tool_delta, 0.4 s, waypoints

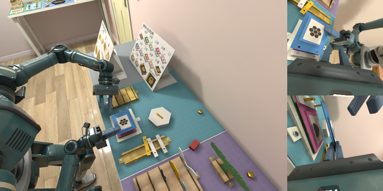R -165 639 354, 92 0 39, -5 -99 11, 5. L -221 584 427, -3 63 -78, -81 -47 -35, 26. Base. Camera 711, -5 75 66, 100 7 0

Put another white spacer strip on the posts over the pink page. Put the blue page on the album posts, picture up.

R501494500500500500499 L497499505501500501500 B500500500
